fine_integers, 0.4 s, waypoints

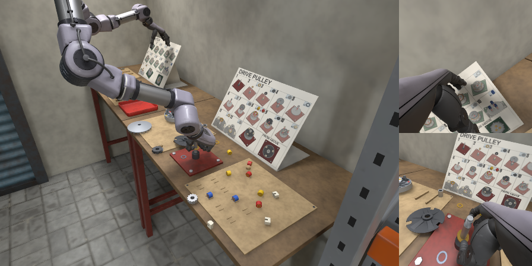R 339 -411 47, -7 37 -93, 100 1 -7, 12, tips 15 26 109, 22 62 110, 5 44 65, -12 42 57, -28 39 52. L 593 424 260, 0 0 -100, -100 0 0, 96, tips 15 12 123, 26 -105 124, 5 -106 125, -16 -106 122, -40 -102 103. Base. Camera -99 -1112 594, 47 73 -50, 84 -54 0
33943,-41099,4735,-19863,-19851,-2998,1195,1516,2624,10889,2222,6191,11000,500,4448,6475,-1168,4219,5724,-2752,3920,5229,59285,42437,26018,-22209,22208,1,9600,1501,1195,12310,2592,-10540,12445,500,-10616,12531,-1612,-10633,12168,-3972,-10201,10319,0,0,0

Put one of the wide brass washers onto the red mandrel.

33900,-40990,2492,-19588,-19587,-3321,1021,1585,2674,10889,2221,6185,10997,500,4456,6476,-1151,4183,5743,-2721,3889,5252,59245,42459,26002,-22211,22221,2,9600,1500,1195,12310,2592,-10540,12445,500,-10616,12531,-1612,-10633,12168,-3972,-10201,10319,-4,1,-1
